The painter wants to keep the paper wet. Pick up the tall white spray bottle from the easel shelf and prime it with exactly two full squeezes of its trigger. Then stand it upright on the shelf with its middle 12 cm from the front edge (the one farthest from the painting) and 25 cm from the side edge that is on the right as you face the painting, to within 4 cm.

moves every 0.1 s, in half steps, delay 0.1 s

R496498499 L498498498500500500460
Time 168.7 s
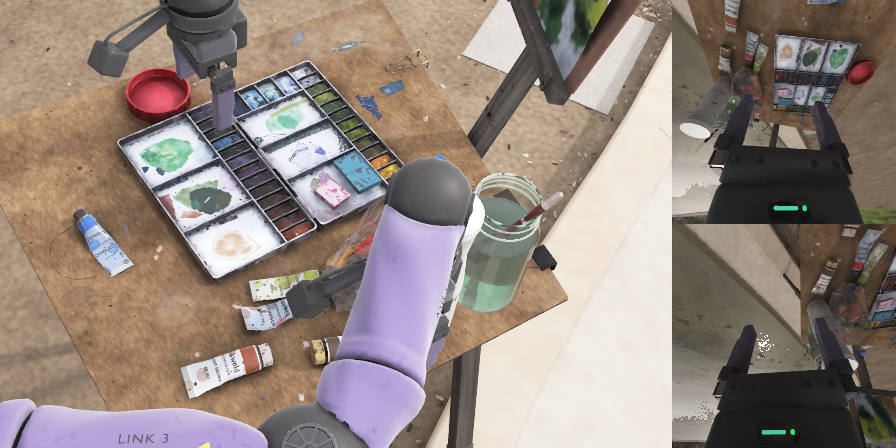C552 R527689367500600500447500585068e504648315 L479676423500600500447500585068e426637439

R498500500504500497500 L496500499501502496460
R498504502507498493500 L496500501502504489460
R499508506513496485500 L496500503502508481460
R501512514521494480500 L495500505505512471460
R503516518527492472500 L493500507506516458471
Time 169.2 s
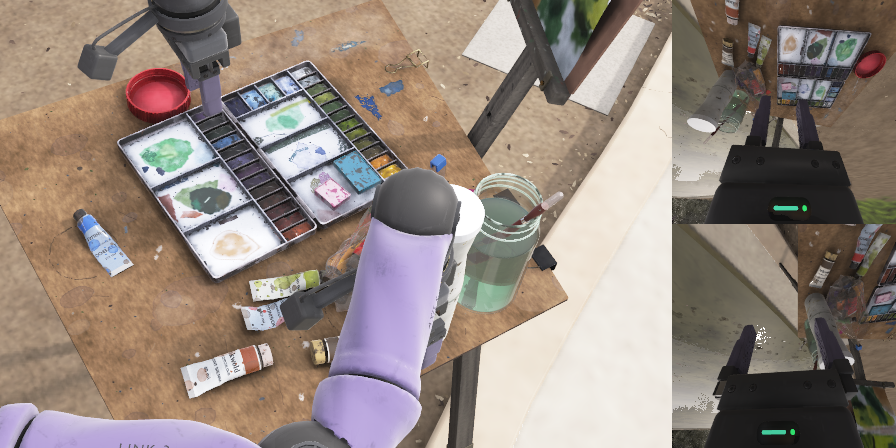C552 R528691369510599510444497583068e504649311 L479676424514599502452505588015e420638442

R506520521534490465500 L494500509507520450500
R507522525538488462500 L496498509508520447500
R505522526539488460500 L496496509508520447500
R505520526539488460500 L493496507508522447500
R505518526539486460500 L493496507508522446500
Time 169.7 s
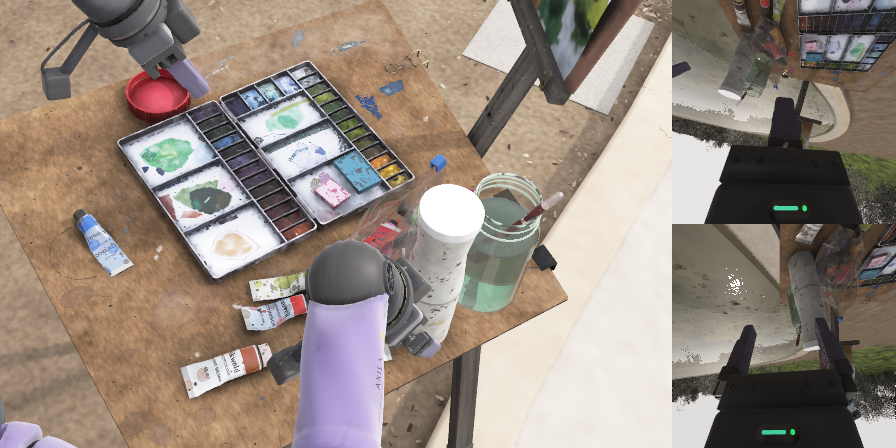C552 R530697376540581544434492575068e501657299 L478676427560580502476516596000e397646446

R505518524541488459500 L493496507508522446500
R504516522541488461500 L491494506508522446500
R502516522539488462500 L491492504508522446500
R502516522539488460500 L491492504508520446500
R499514518532490465500 L491494504507516454500
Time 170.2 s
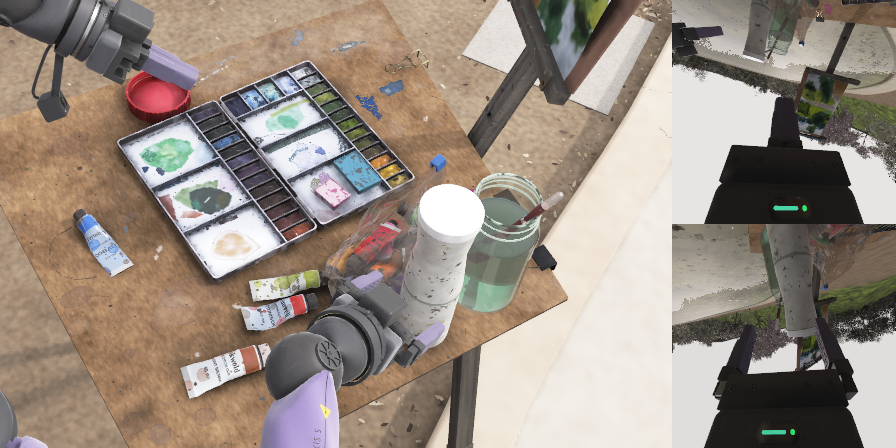C552 R531701383556540573423493563068e495671294 L476674429591540491504513599000e377650441

R498512509522492477500 L493494503506512468500
R499508504517494482500 L496494503504508477500
R501506504515496485500e479534508 L495498495502510481500
R499506506515498485500 L492500491502512481500
R498504509517496482500 L494496499503510475500
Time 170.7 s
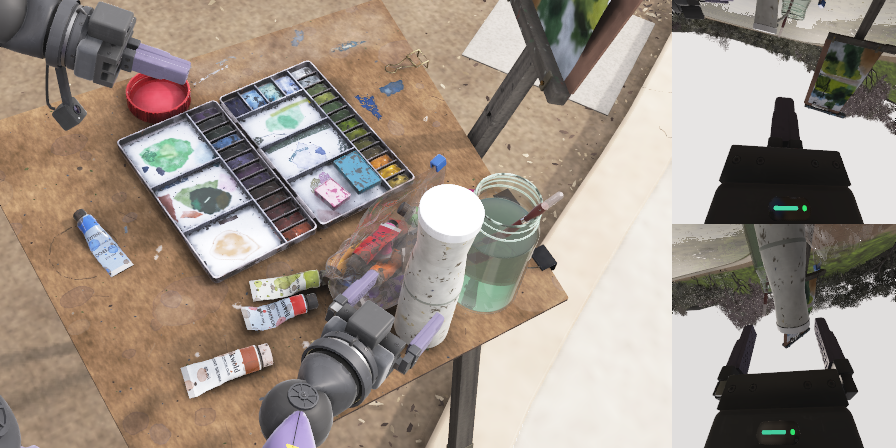C552 R531704385556517581418497558068e489683295 L475674430597518482517507598000e374651439

R498502509521494480500 L494494503505508471500
R498500509517494482500 L492496502503506475500
R498506502510498490500 L493496497503506483500
R499508496505500495500 L495498497502504491500
hold
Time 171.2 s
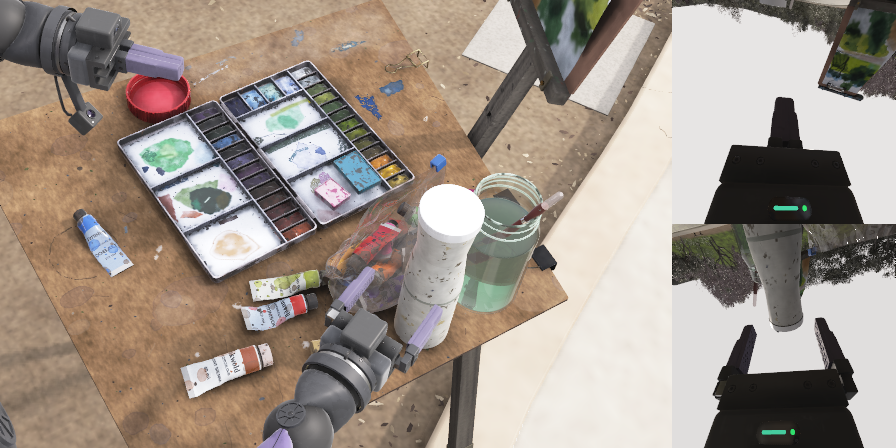C552 R531705388554500584416500554068e474699301 L473673430597500476524500597000e375652440

R499500496 L499498496
hold
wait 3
R499496496
R497496494 L499498494
R497496494
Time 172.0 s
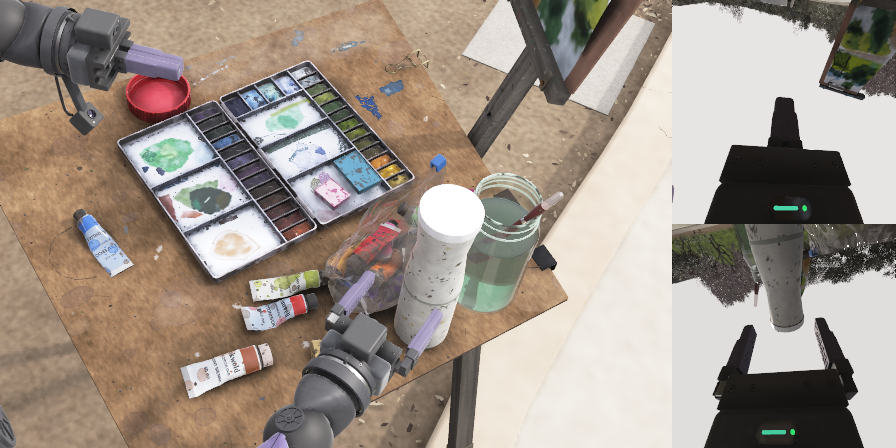C552 R531705387554500584416500554068e473699301 L473673430597500476524500597000e375652440

hold
hold
R506502509
R512506522
R524508540 L500498498
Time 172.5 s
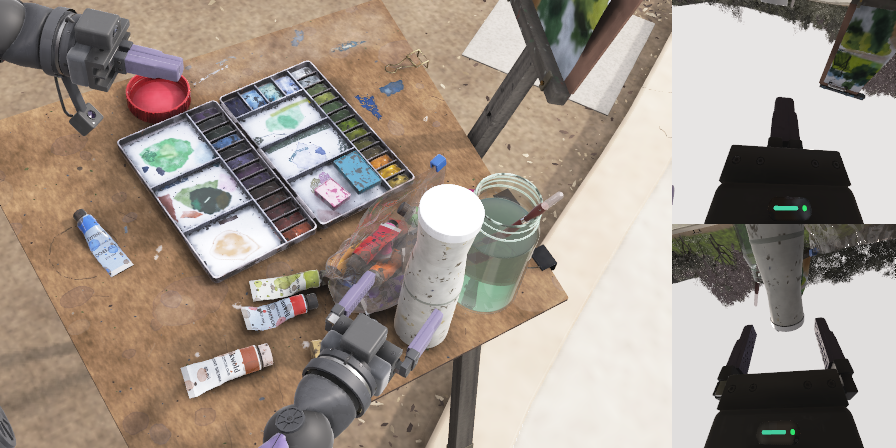C552 R532706389554500584416500554068e472701305 L473673430597500476524500597000e375652440

R535510552
R538508558
R535504556
R529502545
R521500535
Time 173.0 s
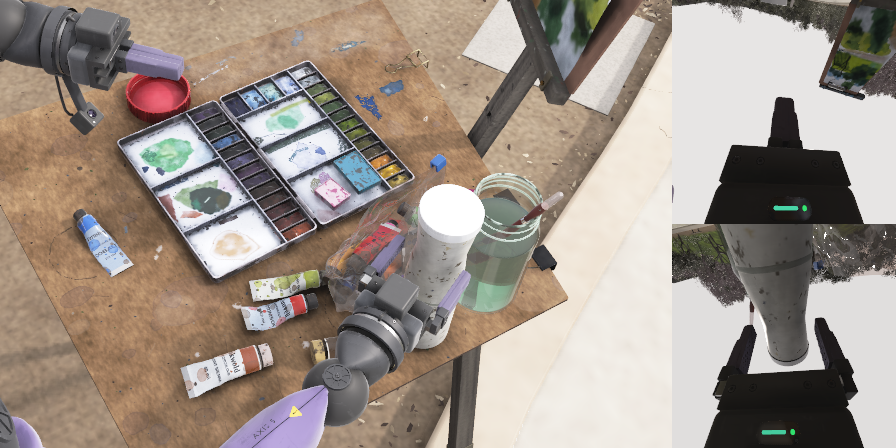C552 R541708404554499584416500554068e473700329 L473673430597500476524500597000e375652440

R514498522
R509496513498502500460
R505496505500502500460
R502498500500500500460
R500498498500500500460
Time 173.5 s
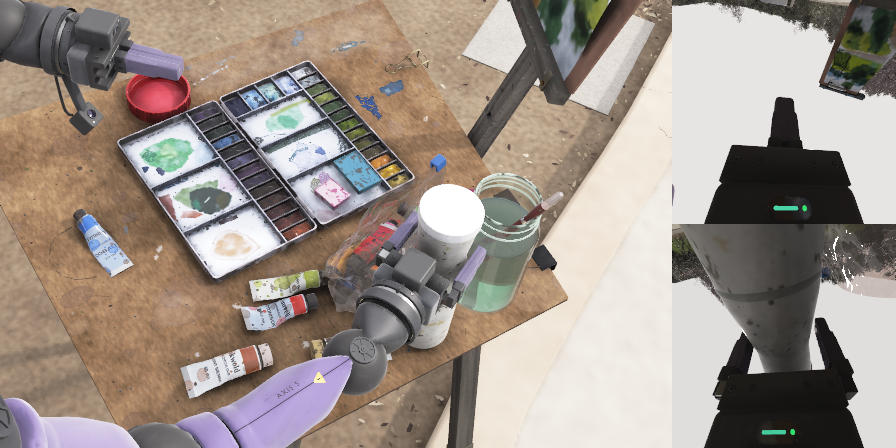C552 R545708409554500584416500554056e475697335 L473673430597500476524500597000e375652440

R497498496500500500490
R497498496500500500490
R497498496500500500490
hold
hold
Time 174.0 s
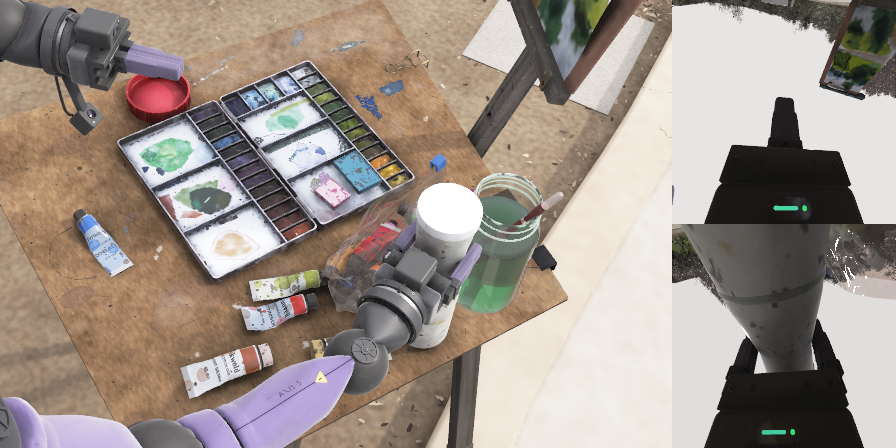C552 R545708409554500584416500554056e475697335 L473673430597500476524500597000e375652440

hold
R499486496
R499474496
R499462494
R497456494
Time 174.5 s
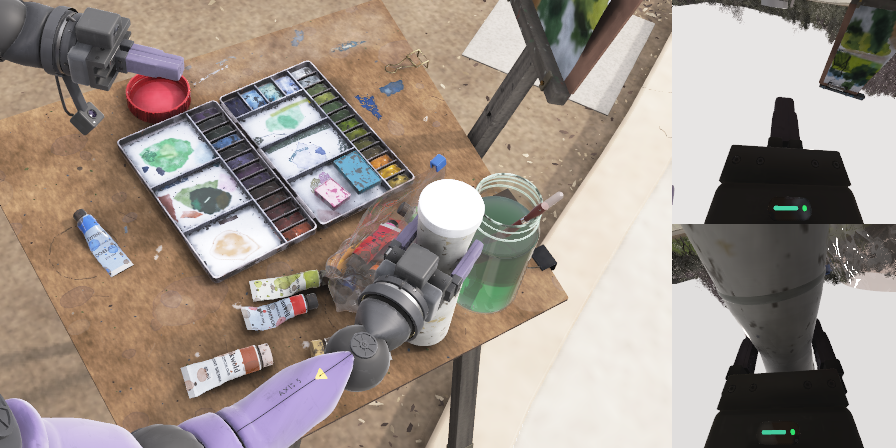C552 R545705409554500584416500554056e477697331 L473673430597500476524500597000e374652440

R497456494500500500500e531484472
R493454497e526484479
R489440498502498498500e493504507
R489432494
R490430492
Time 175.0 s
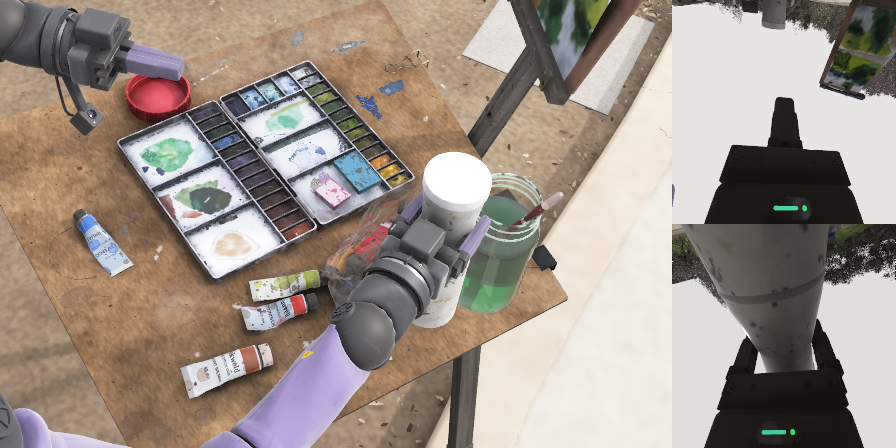C552 R544694409554501584416500554056e480696328 L473673430597500476524500597000e374652440

R482416491502496500500
R472406491502490502500
R452410493502486500500e494496522
R434422494502484498500e483502526
R414446500502482500500e472510522
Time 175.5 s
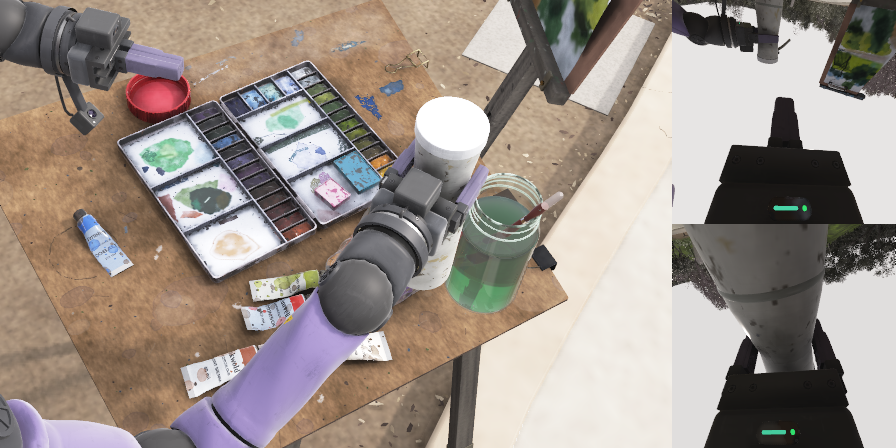C552 R536671407547501588412500547056e474698335 L473673430597500476524500597000e374652440

R402470507502480500500e456516523
R396492510502480498500e444520517
R394508510502482498500e443522501
R394520512502482500500
R396526512500480500500
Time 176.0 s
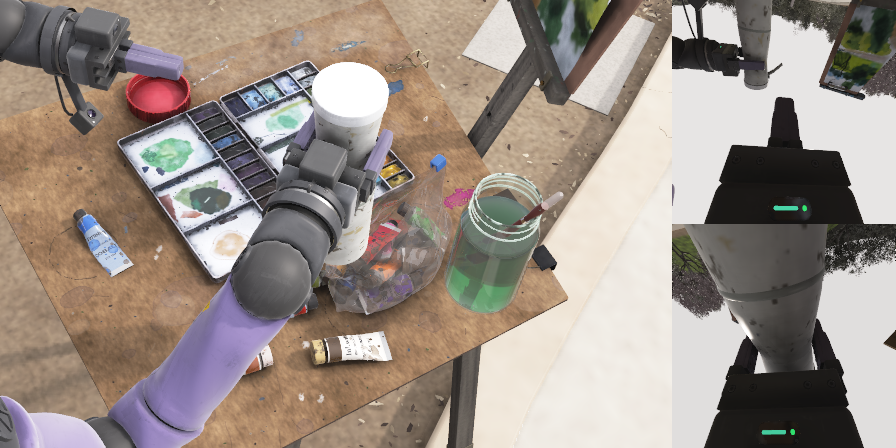C552 R510667409533500594406500533055e459704336 L473673430597500476524500597000e375652440

R398532512500480498500e454520472
R402534509502480498500e460518463
R414534507502482500500e470512461
R427530504500484500500e477508468
R447522502500488500500e488506478
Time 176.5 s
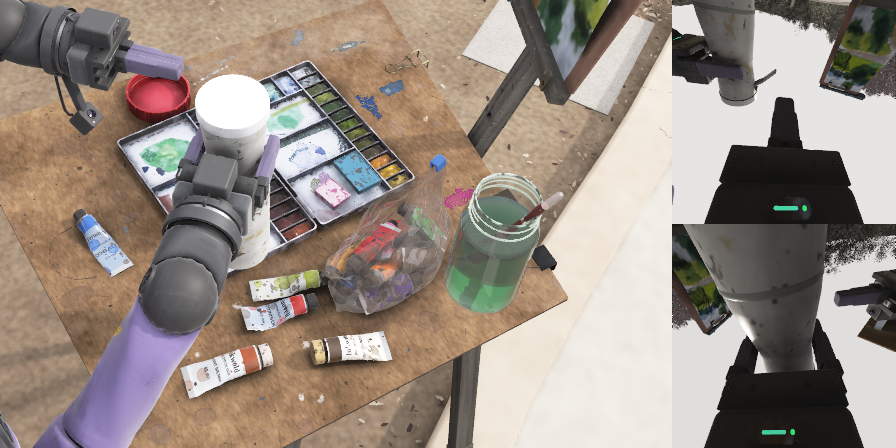C552 R485676412519500598402500519055e447708327 L473673430597500476524500597000e375652440

R465514501500492500500e499504484
R482506499 L499498496
hold
R497498496
hold
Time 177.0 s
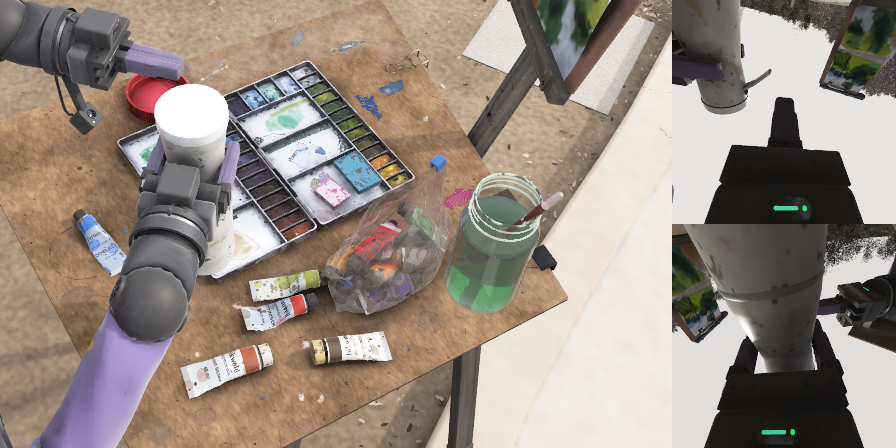C552 R479679412514500599401500514055e446709325 L473673430597500476524500597000e375652440

hold
hold
R499498496
R499500496
hold
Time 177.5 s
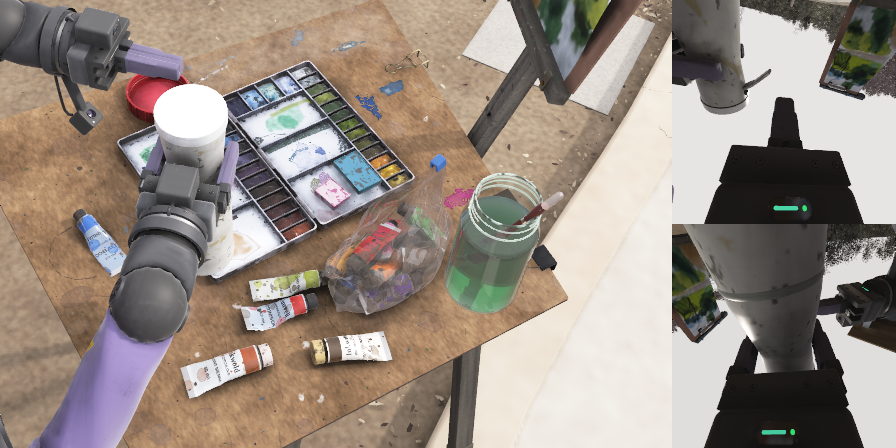C552 R479679412514500599401500514055e446709325 L473673430597500476524500597000e375652440

hold
hold
L506496489
L515492481500498498500
L530488474
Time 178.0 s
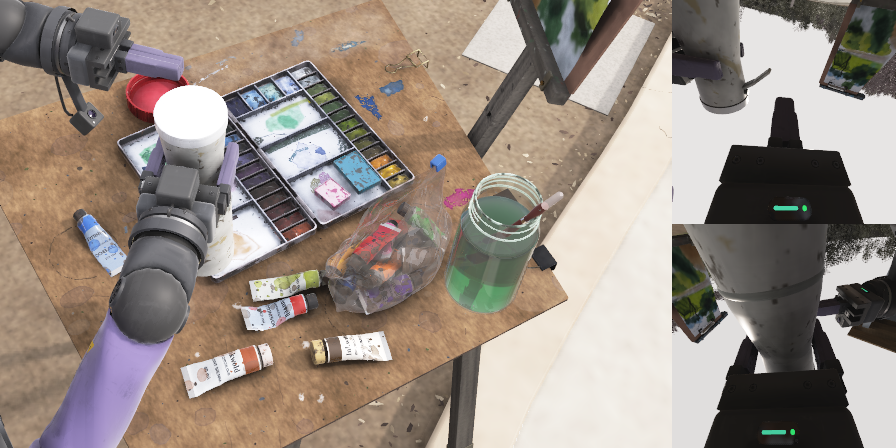C552 R479679412514500599401500514055e446709325 L474672429597500476524500597000e376653440

L541490468500498500500
L537494470
L528500478500498500500
L515510481
L502520479
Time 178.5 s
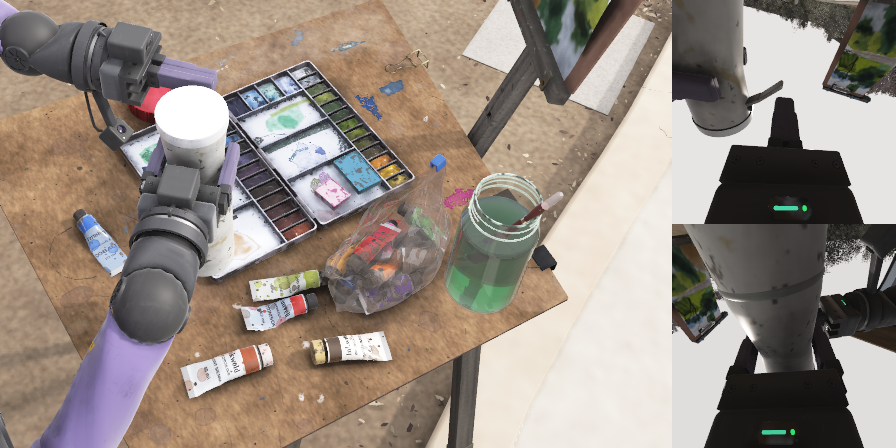C552 R479679412514500599401500514055e446709325 L483672423598500478522500598000e384657443

L497520474
L496516470
L496510470
L497504474500500502500
L499502482
